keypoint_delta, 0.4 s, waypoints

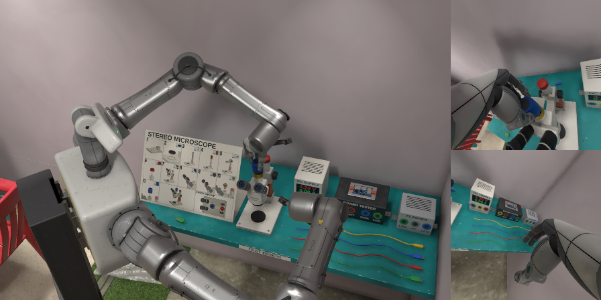R 221 1073 919, -1 100 0, 78 1 63, 69, tips 12 8 134, 26 94 136, 7 94 135, -11 44 71. L 44 1077 1268, 0 100 4, 29 4 -96, 32, tips 14 -23 134, 24 -72 135, 0 -70 135, -11 -47 60. Base. Camera 1362, -4 62 78, 100 7 0

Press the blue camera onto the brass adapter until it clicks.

R500500500496500497503500503t500500500i500500500m500500500r500500500 L500506500495499514503501485t505447474i497530488m505527487r500500500 B500500500
